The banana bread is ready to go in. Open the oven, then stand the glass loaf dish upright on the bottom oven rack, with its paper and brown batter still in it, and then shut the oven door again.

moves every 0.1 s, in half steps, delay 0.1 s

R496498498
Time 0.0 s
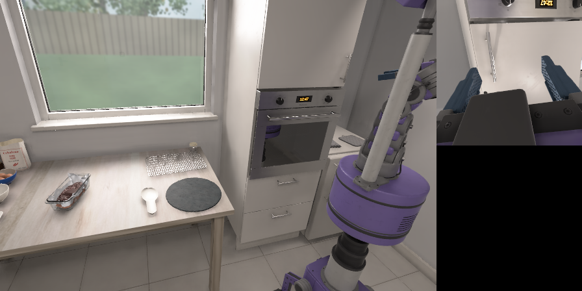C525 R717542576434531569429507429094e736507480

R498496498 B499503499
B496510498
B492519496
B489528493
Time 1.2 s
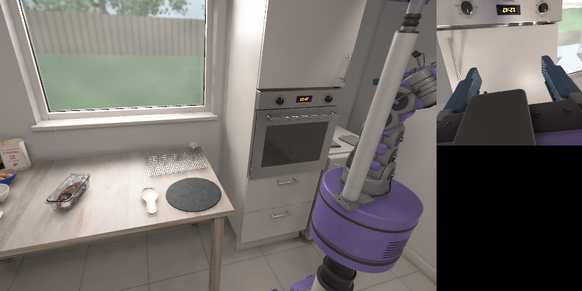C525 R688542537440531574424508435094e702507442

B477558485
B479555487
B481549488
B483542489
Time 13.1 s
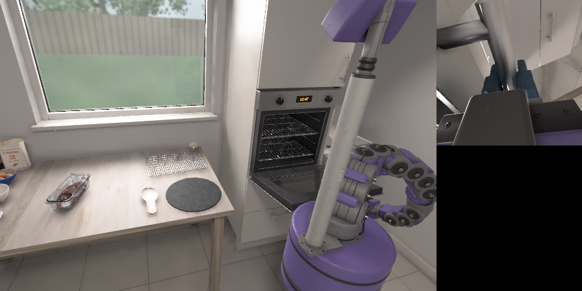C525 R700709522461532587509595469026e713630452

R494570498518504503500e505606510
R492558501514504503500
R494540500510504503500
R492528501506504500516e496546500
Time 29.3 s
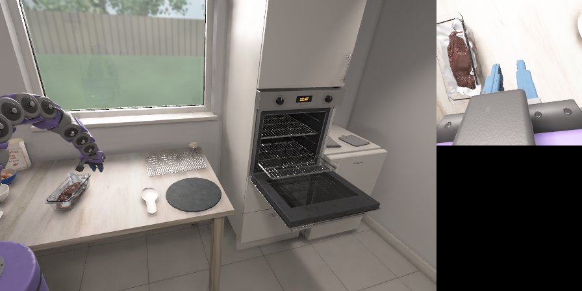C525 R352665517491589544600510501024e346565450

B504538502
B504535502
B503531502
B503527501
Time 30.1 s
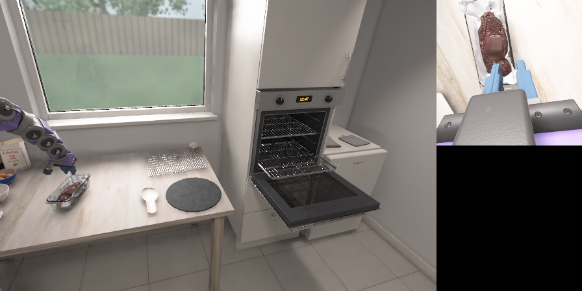C525 R323665509491589544600510502024e318565442

B501509500
B501505500
hold
hold
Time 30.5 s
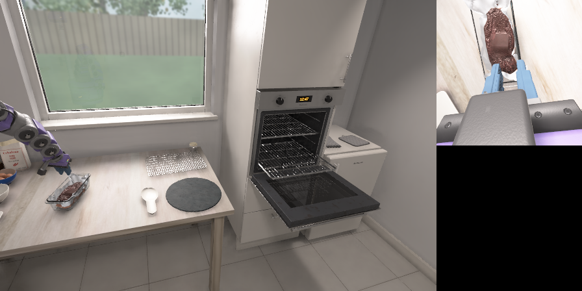C525 R319665508491589544600510502024e313565441

R505516512
R508534531
R508556547502500502500
R509572557
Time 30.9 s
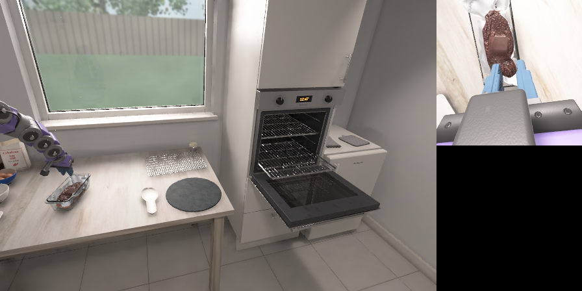C525 R320669512491589544600510502024e315569444

R509578561504498500500
R506576555
R501564538
R496546522
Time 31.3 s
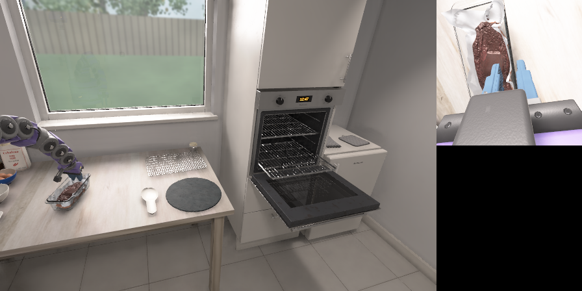C525 R322686525490589544599510503024e321588454

R495522508
R496504500
hold
hold
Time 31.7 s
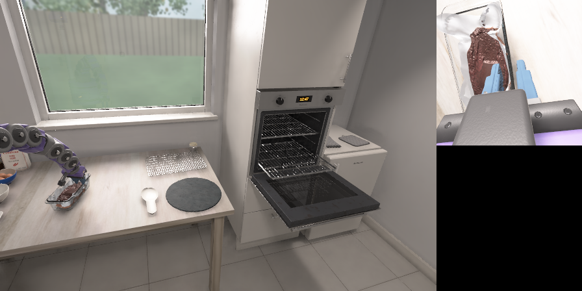C525 R322693528490589545599510503024e323594457

hold
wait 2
R496498498
hold
hold
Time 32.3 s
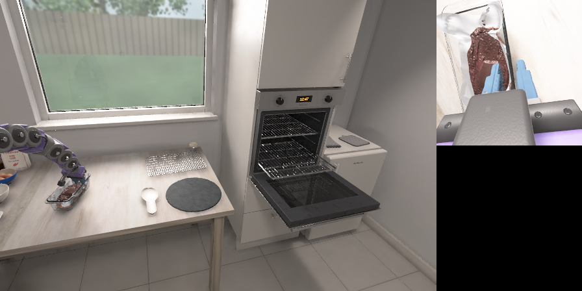C525 R322693528490589545599510503024e323595457

hold
R498516494
R497536494502502502500
R496546496
R496546498
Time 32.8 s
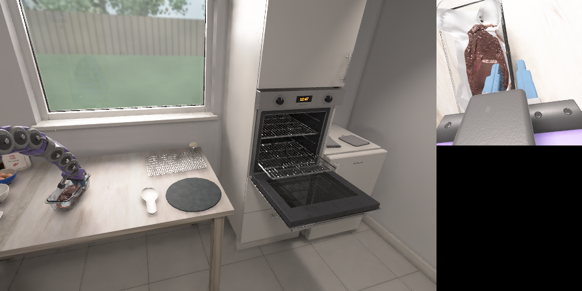C525 R321698527489589545599511502024e323598458

R496542498
R494538496
R496522496
R496506496
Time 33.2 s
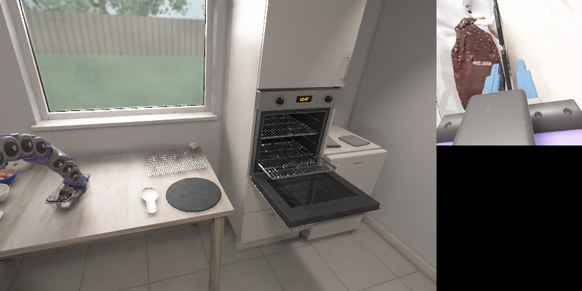C525 R321708528489588546599511502024e324607459

R498498496
R500498496500500498476
hold
R498496498500500500500
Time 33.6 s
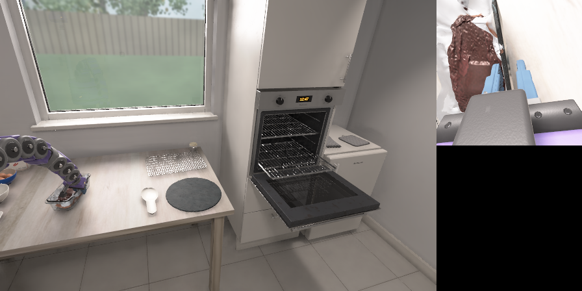C525 R320709527489588546599511502023e324608459

hold
hold
hold
hold
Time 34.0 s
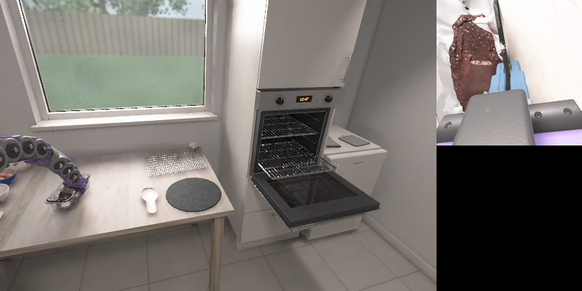C525 R320709527488588545599512502009e324608459

hold
R502488498500500500500
R500478498500500506500
R498462496499500508500
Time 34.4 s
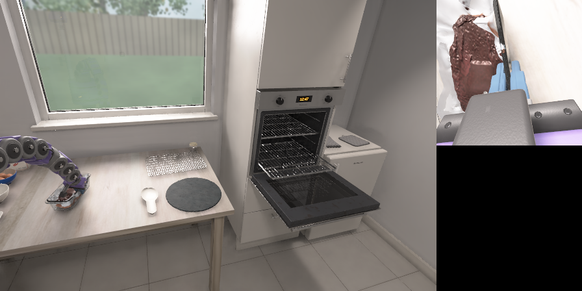C525 R320709528487588545599513502009e325608459

R496446496501500510500
R496432496501500510500
R499414490501498510500
R499408482501494508500
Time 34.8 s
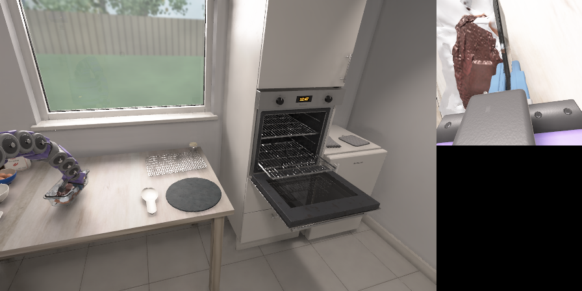C525 R319699527484588544599517503010e325601457

R500410472501492508500e511446467
R499420460501486508500e509448463
R502424446502480506500e505446460
R504430432502478504500
